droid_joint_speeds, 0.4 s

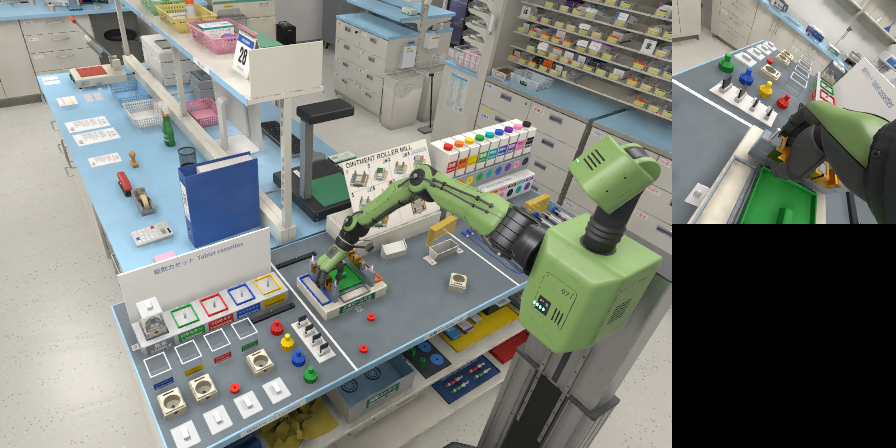R joints -54 82 64 28 83, 278 -635 95, -1 3 -100, 100 1 -1, 33, tips 15 23 124, 24 71 126, 6 71 125, -10 40 66. Torso joints 856. Base. Camera 933 371 1209, -45 -68 -58, -85 52 5

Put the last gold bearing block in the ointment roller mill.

[0.00, 0.01, 0.00, 0.01, 0.01, 0.65, 0.000, 0.000, 0.000, 0.000, 0.000, 0.000, 0.000, 0.000, 0.000, 0.000, 0.000, 0.000, 0.052, 0.000, 0.000, 0.000]
